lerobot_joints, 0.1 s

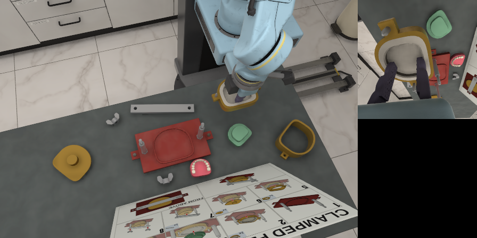R joints 31 16 7 115 -18 57 52, 435 -179 133, -1 0 -100, 100 0 -1, 37. Torso joints 500. Camera 688 -409 708, -38 12 -92, 27 96 1
{"j1.pos": 31.4, "j2.pos": 16.2, "j3.pos": 7.2, "j4.pos": 115.5, "j5.pos": -17.9, "j6.pos": 57.3, "j7.pos": 52.0, "grip.pos": 51, "t1.pos": 500.2}

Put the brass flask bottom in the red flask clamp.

{"j1.pos": 34.8, "j2.pos": 18.6, "j3.pos": 5.7, "j4.pos": 105.6, "j5.pos": -20.3, "j6.pos": 66.2, "j7.pos": 43.5, "grip.pos": 60, "t1.pos": 500.4}
